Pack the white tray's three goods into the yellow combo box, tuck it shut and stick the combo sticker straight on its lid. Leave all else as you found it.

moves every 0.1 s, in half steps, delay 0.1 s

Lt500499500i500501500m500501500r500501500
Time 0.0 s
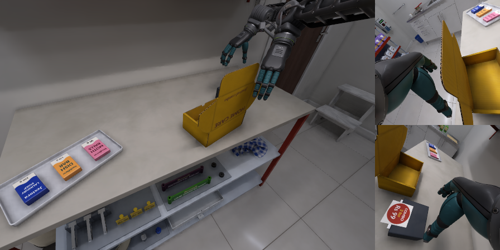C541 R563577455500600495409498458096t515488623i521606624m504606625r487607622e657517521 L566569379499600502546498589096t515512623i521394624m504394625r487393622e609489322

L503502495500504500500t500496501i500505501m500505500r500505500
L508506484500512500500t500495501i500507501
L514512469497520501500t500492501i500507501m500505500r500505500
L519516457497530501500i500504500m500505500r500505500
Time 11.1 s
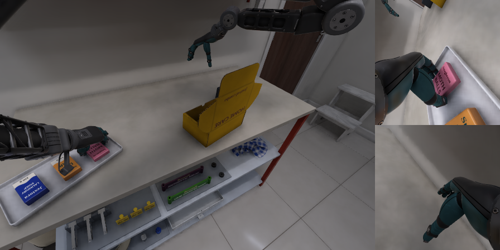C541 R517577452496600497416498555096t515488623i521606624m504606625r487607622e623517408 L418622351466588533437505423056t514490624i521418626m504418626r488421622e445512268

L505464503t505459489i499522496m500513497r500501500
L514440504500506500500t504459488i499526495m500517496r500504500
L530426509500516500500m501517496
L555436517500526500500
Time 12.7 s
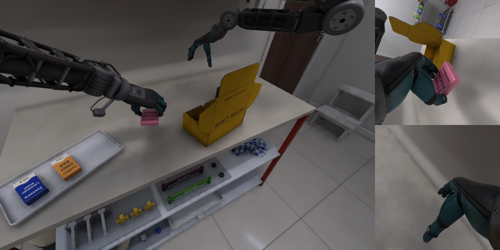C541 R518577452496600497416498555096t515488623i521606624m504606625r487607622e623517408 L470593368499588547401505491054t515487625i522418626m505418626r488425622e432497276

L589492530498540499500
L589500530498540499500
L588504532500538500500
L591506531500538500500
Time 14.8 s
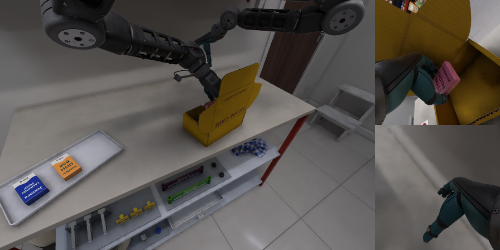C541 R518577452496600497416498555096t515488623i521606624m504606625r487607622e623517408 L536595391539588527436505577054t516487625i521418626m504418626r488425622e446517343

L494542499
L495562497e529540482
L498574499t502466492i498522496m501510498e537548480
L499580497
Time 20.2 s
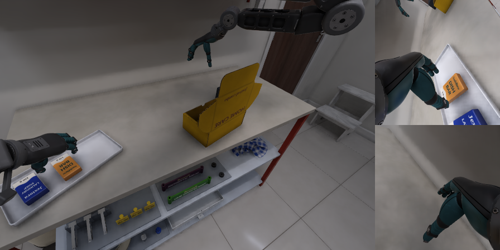C541 R518577452496600497416498555096t515488623i521606624m504606625r487607622e623517408 L407608325464588531442505419073t514497625i521409626m504409626r488409622e446494253

L483556520
L483552520500502500500
L485542514
L487530511
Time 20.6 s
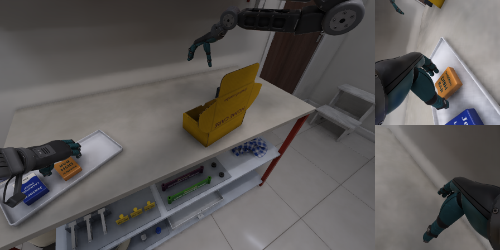C541 R518577452496600497416498555096t515488623i521606624m504606625r487607622e623517408 L403619329465588532440505420074t514498625i521409626m504409626r488408622e444504262

L494516506
hold
hold
hold
L498502499t501491500i500510500m500512500r500512500
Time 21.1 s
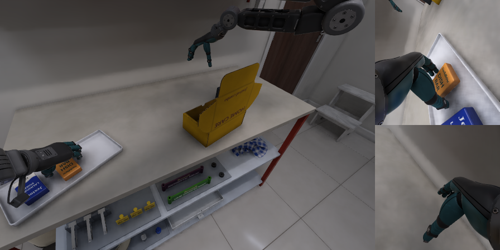C541 R518577452496600497416498555096t515488623i521606624m504606625r487607622e623517408 L402622330465588532440505420074t514498625i521409626m504409626r488408622e443507265

hold
L498502499t500491499i500510499m500512499r500512500
L499504497t500492499i500511499m500500499r500505500
Lt500496500i500505500r500505500
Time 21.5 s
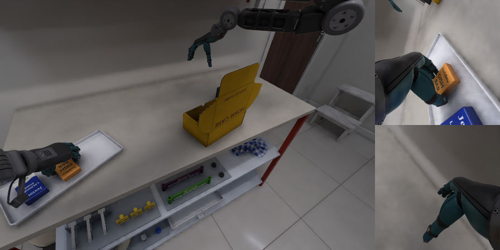C541 R518577452496600497416498555096t515488623i521606624m504606625r487607622e623517408 L402622330465588532440505420054t515489625i521419625m504420626r488420622e443508266

L500500500t500495500m500503500r500504500
L500482500t502479497i500511498m500509499
L503460502500502500500t503464491i500520496m500513498
L516438508500508500500t503460488i499523494m500512497
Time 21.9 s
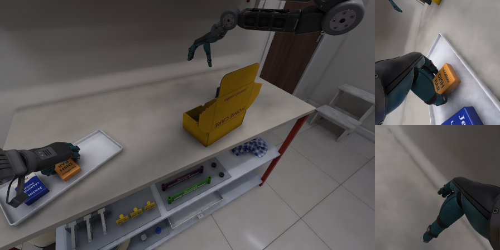C541 R518577452496600497416498555096t515488623i521606624m504606625r487607622e623517408 L402620330465588531440505420050t515486624i521422625m504421625r488426622e443507265

L537426515500516500500t503459487i499526494m500515497r500502500
L565438527501526498500r500503500
L585454537501534498500m500516496
L595466543501538498500t503461488
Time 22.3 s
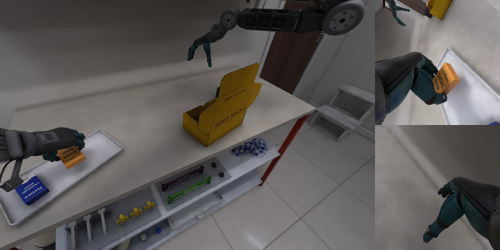C541 R517577452496600497416498555096t515488623i521606624m504606625r487607622e623517408 L412607334470588536429505429049t516485624i521421625m504421626r488428622e443497258

L597468544500540500500t502463489i500525494m501515496
L598470542500540500500t502465491i500524495m501514497
L598470542501540498500t502467491i499523495
L598470542501540498500t502468492i499522496m500513497
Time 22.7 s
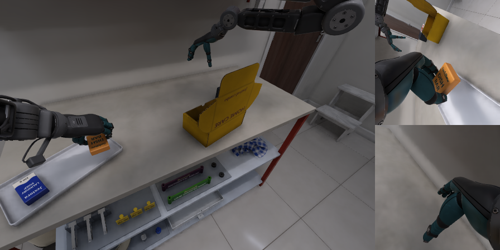C541 R518577452496600497416498555096t515488623i521606624m504606625r487607622e623517408 L430602342479588542414504448049t516485624i522421625m505421625r488429622e442493258

L597470544500540500500t501470493i499521496e478494524
L597470544500540500500i499520496e473494533
L597470544500540500500t501471493m500512497e473500537
L597474544499540497500e472508546
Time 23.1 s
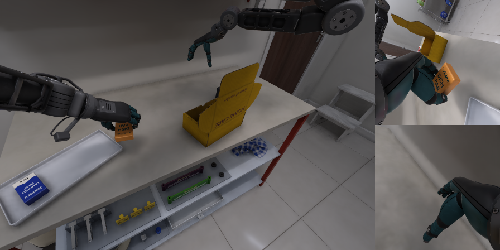C541 R518577452496600497416498555096t515488623i521606624m504606625r487607622e623517408 L453595353493588547403504478049t515486625i521422626m504421626r488429622e438492262

L599478545499540497500t502470493i500520496
L599484545500540500500t502468492i500521496m500513497
L601492546500540500500t502467491i500522495
L602500545500540500500
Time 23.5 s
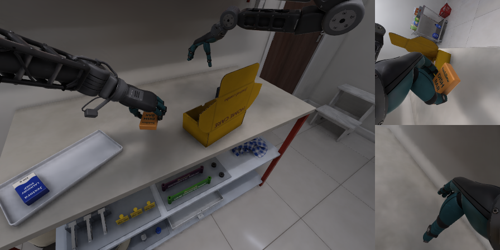C541 R517577452496600497416498555096t515488623i521606624m504606625r487607622e623517408 L471591361505588547400504503049t516485624i521422626m504421625r488429622e432494273

L599504548500538500500
L601506546500538500500
L601506546501540498500
L602506547501540498500
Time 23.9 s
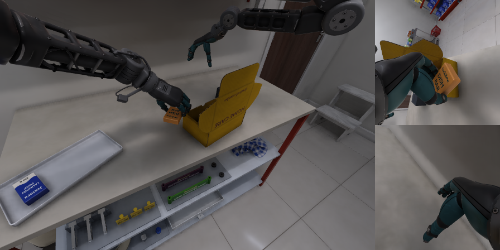C541 R518577452496600497416498555096t515488623i521606624m504606625r487607622e623517408 L492592371518588544405504530049t516486624i521422625m504421625r488429622e428501294

L602506547498540499500e519534628
L602506547500538500500e531532631
L599506548500538500500e545534620
L596506546500538500500e561550597
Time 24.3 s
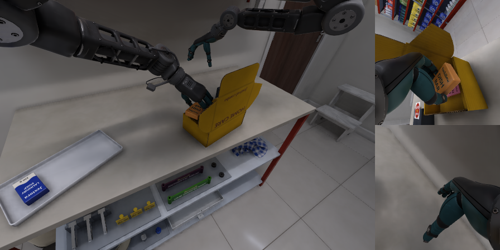C541 R517577452496600497416498555096t515488623i521606624m504606625r487607622e623517408 L516594382531588536419505559049t516486624i521422625m504421625r488429622e431509319

L591504543500534500500e568548585
L571504533500526500500
L547502523500518500500
L522502511500510500500
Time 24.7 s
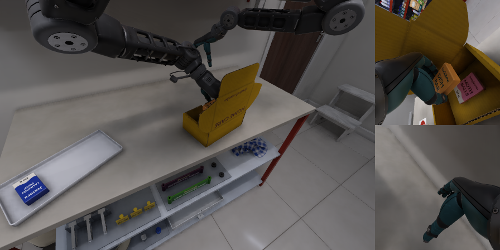C541 R518577452496600497416498555096t515488623i521606624m504606625r487607622e623517408 L533595390538588528434505575049t516486624i521422625m504421625r488429622e443517338

L508500502
hold
hold
L497518501
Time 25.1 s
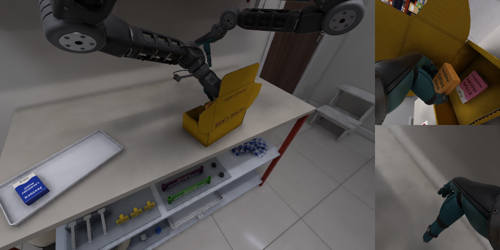C541 R517577452496600497416498555096t515488623i521606624m504606625r487607622e623517408 L535595390539588526436505577049t516486624i521422625m504421625r488429622e446518341

L496540500
L497564501
L500576500
L500576500
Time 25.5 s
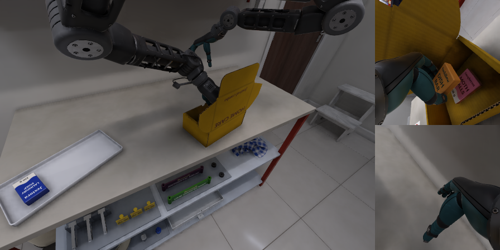C541 R517577452496600497416498555096t515488623i521606624m504606625r487607622e623517408 L535605390539588526436505577049t516486624i521422625m504421625r488429622e449521341

L498566499
L498548499
L500532500t501467492m501513497
L500516500
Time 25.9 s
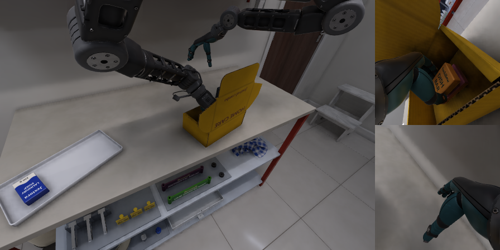C541 R518577452496600497416498555096t515488623i521606624m504606625r487607622e623517408 L535616390539588526436505577049t516486624i521422625m504421625r488429622e456527340

hold
hold
hold
L500498500t501483498i499511499m500507499
L500494500t501500500i500500501m500501500
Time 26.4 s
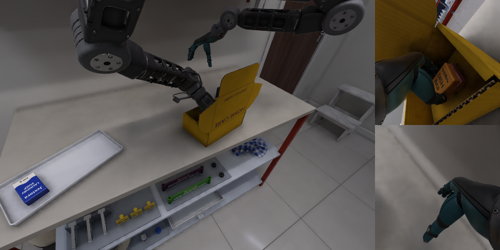C541 R518577452496600497416498555096t515488623i521606624m504606625r487607622e623517408 L535618390539588526436505577049t515486624i521422625m505421625r488429622e457528340

L500478500t500502500i500498500m500498500r500498500
L498456499t500503500i500496500m500496500r500495500
L494428499500498500500t499509499i500490499m500490499r500486500
L486412492500496500500t500507500i500492500m500493500r500486500
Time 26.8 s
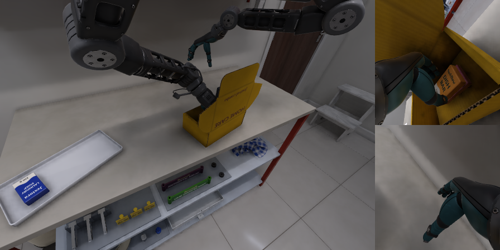C541 R518577452496600497416498555096t515488623i521606624m504606625r487607622e623517408 L535614390539588527436505577054t515489625i521420626m505419626r488427622e454526340

L460420474500486500500t500503500i500496500m499497500
L431442456500476500500
L408466443500468500500t500498500i500501500
L403480440501466498500
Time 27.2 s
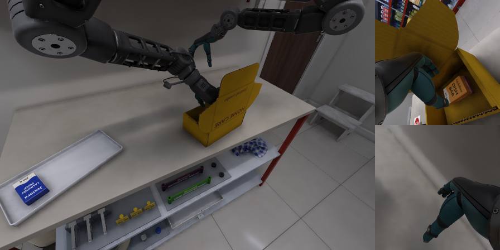C541 R518577452496600497416498555096t515488623i521606624m504606625r487607622e624517408 L524597384535588532427504568067t515495624i521412626m504413626r488413622e441517332

L404488438499464497500
L404490438498464499500
L403488440500466500500
L403488440500466500500
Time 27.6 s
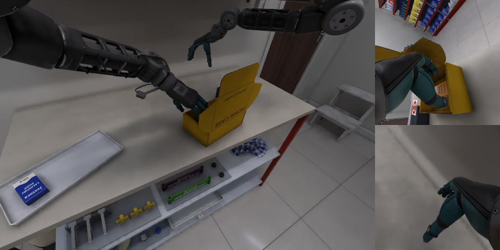C541 R518577452496600497416498555096t515488623i521606624m504606625r487607622e624517408 L507595373527588538414505550066t515494624i521413626m504413626r488413622e431509306

L404488438500466500500
L403488440500466500500
L404488442500464500500
L405488441500464500500e524450405
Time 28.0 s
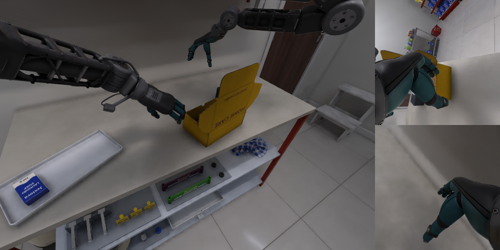C541 R518577452496600497416498555096t515488623i521606624m504606625r487607622e624517408 L486592361517588544404505528066t515494624i521413626m504413626r488413622e431500280

L406492439500466500500
L402494441500466500500
L405502441500464500500
L405508441500464500500
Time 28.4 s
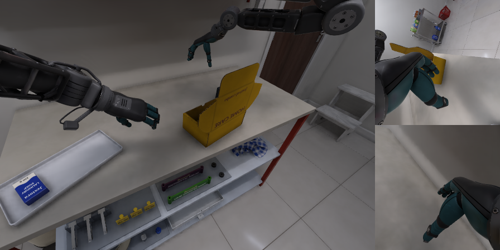C541 R518577452496600497416498555096t515488623i521606624m504606625r487607622e624517408 L464590347504588547400505500066t515494624i521413626m504413626r488413622e437490262

L404514442500464500500
L404518442500466500500
L407522442500466500500
L407522442500464500500
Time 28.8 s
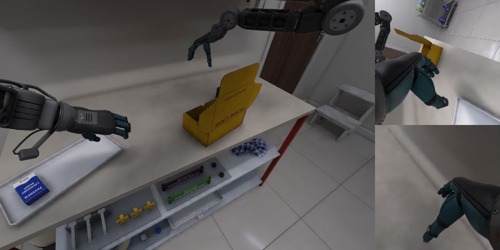C541 R518577452496600497416498555096t515488623i521606624m504606625r487607622e624517408 L444593334493588547403505475066t515494624i521413626m504413626r488413622e443486253

L404520442499464502500
L404520442499466502500
L406522443499466502500
L405522445500464500500
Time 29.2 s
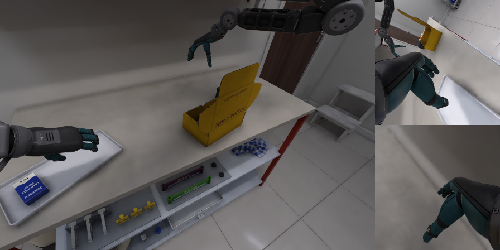C541 R518577452496600497416498555096t515488623i521606624m504606625r487607622e623517408 L426597323483588544411505455066t515494624i521413626m504413626r488413622e446486250

L405520445500464500500
L406520443499466502500
L409520445499466502500e490516517
L416520450500468500500
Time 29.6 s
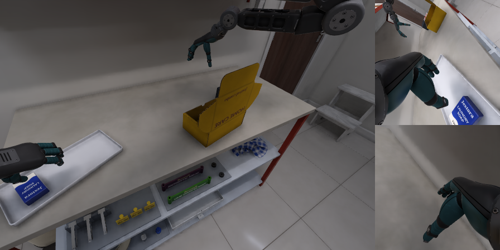C541 R518577452496600497416498555096t515488623i521606624m504606625r487607622e623517408 L404601310471588537427505432066t515494624i521413626m504413626r488413622e446489251

L432514462499476502500
L455510473499484502500
L478504487
L491502495500496500500
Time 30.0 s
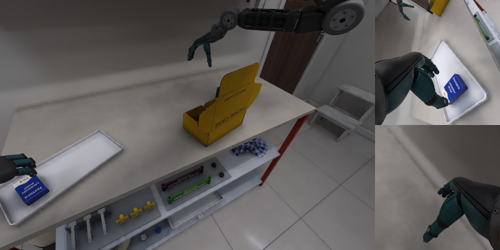C541 R518577452496600497416498555096t515488623i521606624m504606625r487607622e623516408 L391604302466588533438505421066t515494624i521413626m504413626r488413622e444492255

hold
hold
L500512507500498500500t500505500i500495500m500495500r500494500
L501526514500496500500
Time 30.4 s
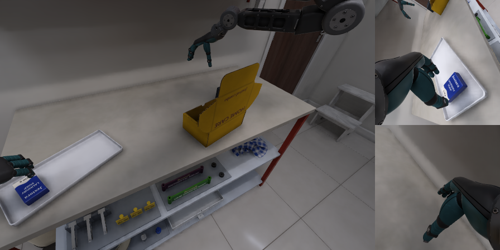C541 R518577452496600497416498555096t515488623i521606624m504606625r487607622e623516408 L391604302466588532439505421066t515494624i521413626m504413626r488413622e444493255

L498544522500496500500
L495554525499494502500
L491556527
L487552522
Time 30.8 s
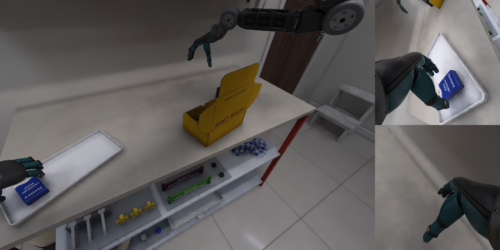C541 R518577452496600497416498555096t515488623i521606624m504606625r487607622e623516408 L390614307464588531442505419075t515498624i521408626m504408626r488407622e442499260

L485540517500498500500
L488530512
hold
L499506502
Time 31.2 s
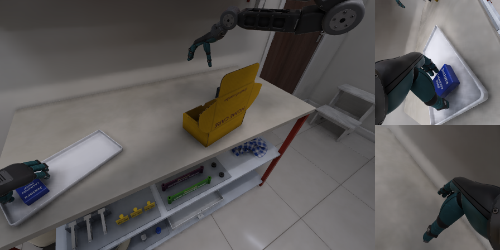C541 R518577452496600497416498555096t515488623i521606624m504606625r487607622e623516408 L387621310464588531443505418075t515498624i521408626m504408626r488407622e442508269

L498500499
hold
Lt500494500i500505500m500506500r500505500
Lt500488500i500511500m500512500r500511500
L498502499t500488500i500511500m500512500r500511500
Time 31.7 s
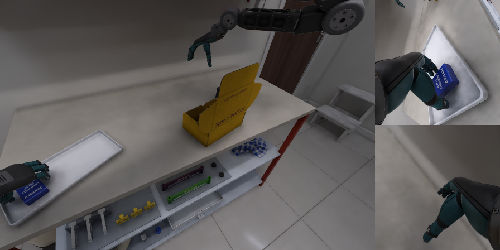C541 R518577452496600497416498555096t515488623i521606624m504606625r487607622e623516408 L387622310464588530443505418073t515497624i521409626m504410626r488408622e442509270

Lt500489500i500511500m500512500r500512500
L500502500t500501500i499500500m500500499r500506500
L500504500t501486498i499506499m500503498
L498502499t502470494i499514498m501507498
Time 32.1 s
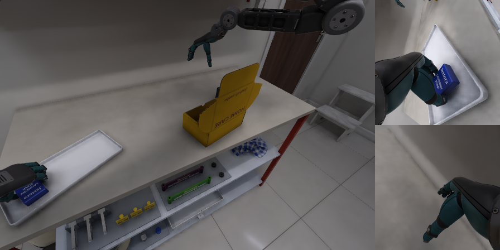C541 R518577452496600497416498555096t515488623i521606624m504606625r487607622e623516408 L387622310464588530443505418053t515488625i521420626m504420626r488423622e442509271

L500484500t504460489i500521496m501512498
L503460502500502500500i500521496
L516438508500506500500t503461487i499526494m500517496r500504500
L535428516500512500500m500518496
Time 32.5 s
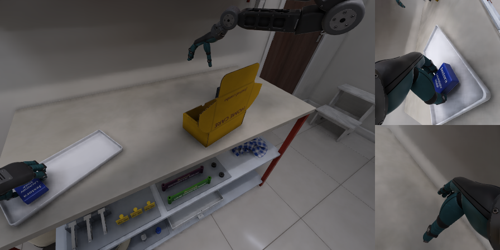C541 R518577452496600497416498555096t515488623i521606624m504606625r487607622e623516408 L387619310464588530443505418050t515484624i521420626m504419625r488423622e441506268

L562440533500522500500t503461487r500506499
L581458544500530500500r500506498
L593470551501536498500t503461488i500524495m501515497
L596472550501536498500t501463489i500522495r501505499
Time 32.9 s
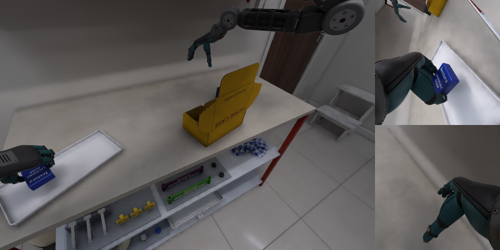C541 R518577452496600497416498555096t515488623i521606624m504606625r487607622e623516408 L399607316468588535432504427050t516485624i520420625m504420625r487425622e442494257

L594472549501536498500t500465490i500521496m500513497r501504499e495474492
L594474549501536498500t500466491i500520496
L593474551501536498500t500468492i500519497m500512498
L596474550501534498500t499468492r500503500
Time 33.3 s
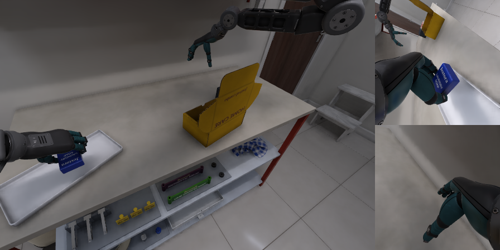C541 R518577452496600497416498555096t515488623i521606624m504606625r487607622e623517408 L419601327478588542416504447050t517485624i521421625m503421625r488425621e442489255

L596474550500534500500t499469492i500518497
L594474549500536500500
L593472551500536500500t500470493r500504499
L595472552501536498500t500469492
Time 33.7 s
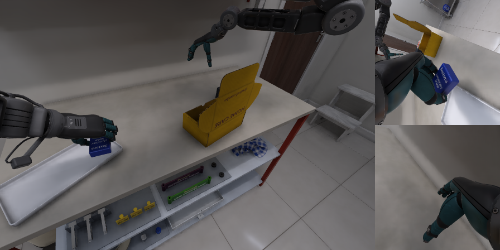C541 R518577452496600497416498555096t515488623i521606624m504606625r487607622e623517408 L436597336487588545406504466050t516485624i521421625m503420626r488425622e441487256

L595478552499534497500t500468492i500519497
L595482552499534497500m501512497
L595488552500536500500e465514558
L597494551500536500500
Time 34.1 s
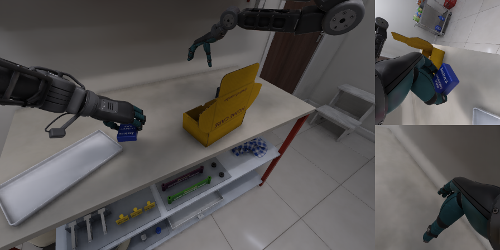C541 R518577452496600497416498555096t515488623i521606624m504606625r487607622e623517408 L458592349501588547400505493050t515486624i521421626m504420626r488425622e436489262

L596498553500536500500
L598502554500534500500m500513497r500503500
L596506553500534500500
L596506553501536498500
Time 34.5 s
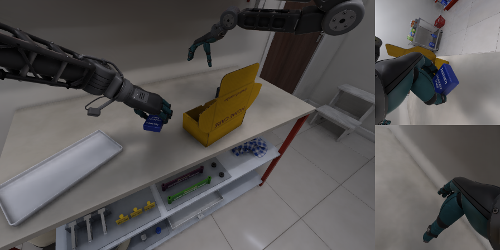C541 R518577452496600497416498555096t515488623i521606624m504606625r487607622e623517408 L479591360512588545402504519050t514485624i522421626m504420626r488429621e429494278

L596506553499536497500t502467492r500497501
L598504554500534500500
L598504554500534500500e510532627
L598506554500534500500t502468492r500500499
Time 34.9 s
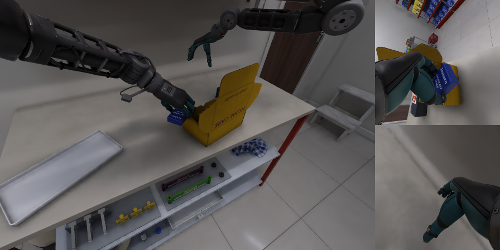C541 R517577452496600497416498555096t515488623i521606624m504606625r487607622e623517408 L499593371524588541410505543050t514485624i522421626m504420626r488429622e427502302

L595506555500534500500
L596506553500534500500t503468492r500502499
L593504551500534500500e560548594
L587502550500530500500e566548581
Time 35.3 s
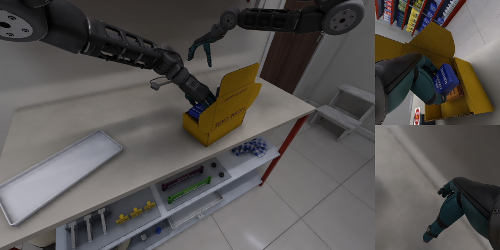C541 R518577452496600497416498555096t515488623i521606624m504606625r487607622e623517408 L520594382533588533423505563050t514485624i522421626m504420626r488429621e433509327

L569502537500524500500e555532563
L545502527500516500500e538512549
L521502512500508500500
hold
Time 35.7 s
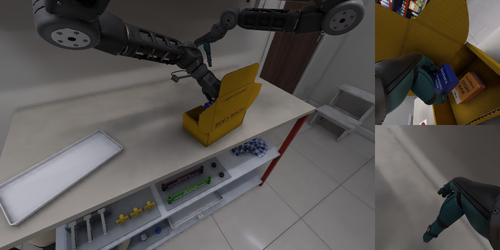C541 R518577452496600497416498555096t515488623i521606624m504606625r487607622e623517408 L534595390538588527435505576050t515485624i522421626m504420626r488430621e445516341

hold
L498498499
L498500499
L498514499
